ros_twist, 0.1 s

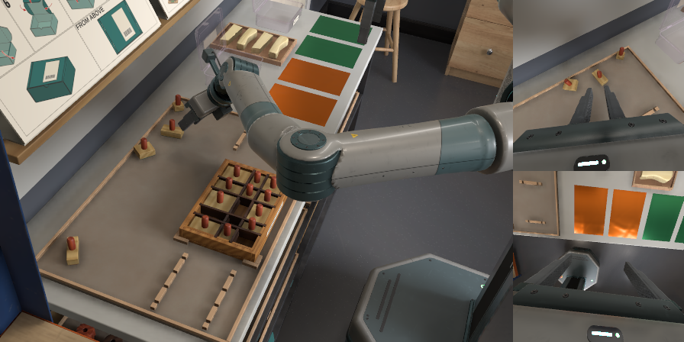R 482 -202 261, 0 0 -100, 0 -100 0, 128. L 797 208 98, 56 -20 -80, -32 -95 0, 29. Base. Camera 251 1202 953, 25 -70 -66, -91 -40 8

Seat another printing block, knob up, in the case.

right_twist: {linear: {x: 0.000, y: 0.000, z: 0.000}, angular: {x: 0.00, y: 0.00, z: 0.00}}
right_gripper: {position: 0.128}
left_twist: {linear: {x: 0.150, y: -0.074, z: -0.030}, angular: {x: 0.05, y: 0.10, z: 0.17}}
left_gripper: {position: 0.029}
cmd_vel: {linear: {x: 0.000, y: 0.000}, angular: {z: 0.00}}
